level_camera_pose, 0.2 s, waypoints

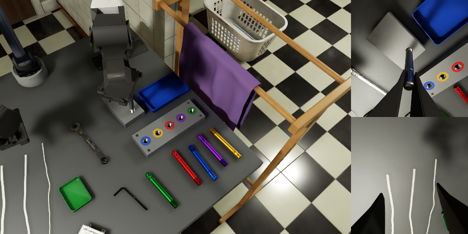R -412 680 359, -1 100 -1, 87 2 49, 75. L -102 666 501, 0 100 -1, 96 0 -27, 14. Camera 799, 3 85 53, 100 -4 0
R397670340499600499587502549075 L475666375500600499596500473014

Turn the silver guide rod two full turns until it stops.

L475666375500600499577499437012
